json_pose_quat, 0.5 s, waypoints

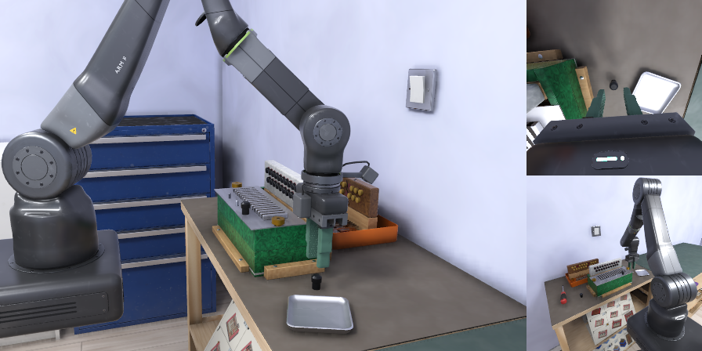R 500 -205 63, -1 0 -100, 0 -100 0, 33. Base. Camera 161 -893 387, 32 92 -23, 95 -32 1
{"arm": {"position": [0.500, -0.205, 0.063], "rotation": [0.000, -1.000, 0.000, 0.004], "gripper": 0.033}, "base": [0.000, 0.000, 0.000]}

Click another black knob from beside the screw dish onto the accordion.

{"arm": {"position": [0.500, -0.204, 0.019], "rotation": [0.000, -1.000, -0.004, 0.004]}}
